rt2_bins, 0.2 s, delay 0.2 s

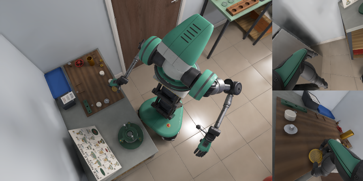R 256 -425 24, -1 0 -100, 43 -90 0, 29, tips 16 17 107, 16 78 107, 6 45 63, -10 43 56, -22 41 51. L 226 441 121, -1 -1 -100, -98 -18 1, 96, tips 15 12 123, 21 -101 126, 4 -106 126, -13 -107 122, -28 -104 102. Base. Camera 599 243 1609, -26 -29 -92, -65 76 -5

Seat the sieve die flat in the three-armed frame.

0 128 128 127 128 128 128 183 128 123 129 127 133 131 128 127 133 128 126 131 128 127 131 128 128 128 128 128 128 0 128 128 128 128 128 128 128 128 128 128 128 128 128 128 128 128 128 128
